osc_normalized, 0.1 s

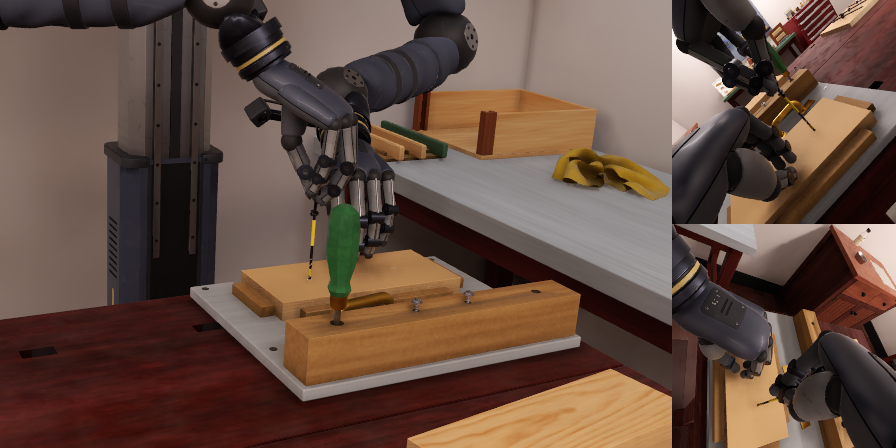R 448 -42 117, -1 0 -100, 55 83 0, 0, tips 11 46 122, 21 45 124, 5 53 125, -12 58 122, -28 49 109. L 431 8 37, 36 -13 -92, -87 32 -38, 2, tips 14 -39 124, 21 -56 125, 4 -56 125, -13 -56 121, -28 -58 109. Base. Camera 1334 -536 391, -82 49 -29, 49 87 7

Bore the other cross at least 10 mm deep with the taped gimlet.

[0.017, 0.014, 0.000, 0.000, 0.000, -0.326, 1.00, 0.000, 0.000, 0.000, 0.000, 0.000, 0.000, 0.000, 0.000, 0.000, 0.000, 0.000, 0.000, 0.000, 0.000, 0.000, 0.000, 0.000, 0.000, 0.000, 0.000, 0.000, 0.69, 0.000, 0.000, 0.000, 0.000, 0.000, 0.000, 0.000, 0.000, 0.000, 0.000, 0.000, 0.000, 0.000, 0.000, 0.000, 0.000, 0.000, 0.000]
